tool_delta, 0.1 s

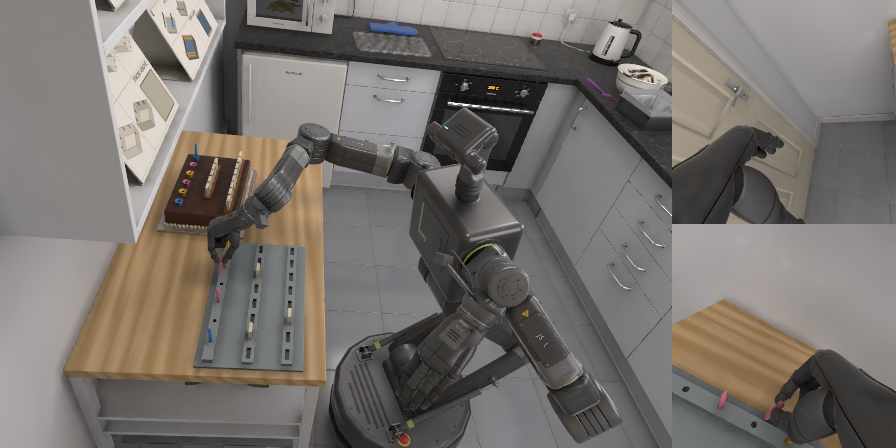R -183 894 886, -9 97 -21, -99 -10 -3, 0, tips 15 36 124, 17 54 125, 7 44 64, -10 42 57, -21 40 52. L 253 741 491, 0 100 1, 75 0 66, 96, tips 15 12 123, 21 -106 124, 4 -106 125, -13 -107 122, -28 -104 102. Base. Camera 999, 8 64 76, 99 -12 0

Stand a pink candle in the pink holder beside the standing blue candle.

R471515462500500502501t501511496i501490496m500500499r500500500l500500500 L500500500 B500500500
